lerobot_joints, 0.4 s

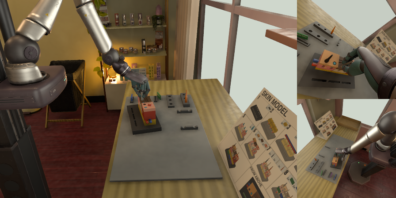R joints -54 47 -21 119 47 -20 -1, 472 207 139, 9 0 -100, 99 -8 9, 2, tips 15 37 124, 24 54 125, 6 55 125, -10 43 56, -22 42 51. Torso joints 857. Base. Camera 516 -834 615, -1 90 -43, 100 -1 -4
{"j1.pos": -53.9, "j2.pos": 46.8, "j3.pos": -20.7, "j4.pos": 119.4, "j5.pos": 46.7, "j6.pos": -20.4, "j7.pos": -0.9, "grip.pos": 2, "thumb_x.pos": 15.0, "thumb_y.pos": 37.1, "thumb_z.pos": 123.6, "index_x.pos": 23.8, "index_y.pos": 53.6, "index_z.pos": 125.1, "middle_x.pos": 6.2, "middle_y.pos": 55.2, "middle_z.pos": 124.5, "ring_x.pos": -10.0, "ring_y.pos": 43.1, "ring_z.pos": 55.9, "little_x.pos": -22.0, "little_y.pos": 42.2, "little_z.pos": 50.7, "t1.pos": 857.4, "forward.pos": 0.0, "left.pos": 0.0, "turn_left.pos": 0.0}

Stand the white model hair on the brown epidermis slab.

{"j1.pos": -52.6, "j2.pos": 48.7, "j3.pos": -19.1, "j4.pos": 118.7, "j5.pos": 45.4, "j6.pos": -21.9, "j7.pos": 0.6, "grip.pos": 0, "thumb_x.pos": 16.0, "thumb_y.pos": 49.1, "thumb_z.pos": 119.5, "index_x.pos": 22.0, "index_y.pos": 47.9, "index_z.pos": 122.8, "middle_x.pos": 5.8, "middle_y.pos": 49.6, "middle_z.pos": 122.0, "ring_x.pos": -10.4, "ring_y.pos": 42.5, "ring_z.pos": 56.1, "little_x.pos": -21.6, "little_y.pos": 42.2, "little_z.pos": 50.6, "t1.pos": 857.4, "forward.pos": -0.1, "left.pos": 0.0, "turn_left.pos": 0.0}
